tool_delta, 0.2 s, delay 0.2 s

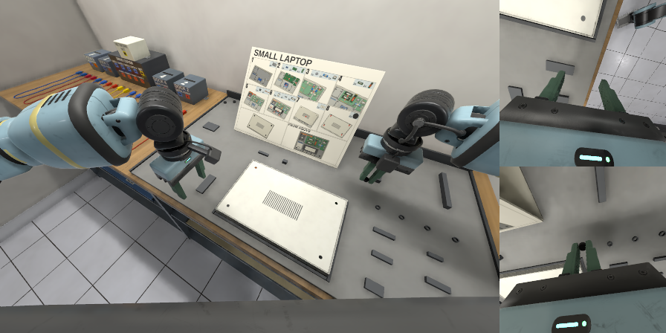R 335 398 295, 0 100 1, 87 0 -50, 13. L -151 379 260, 0 100 0, -51 0 -86, 65. Base. Head -1 50. Camera 476, 0 77 64, 100 0 0

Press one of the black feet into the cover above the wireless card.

R416456506500499500487 L500500500 B500500500 E500500
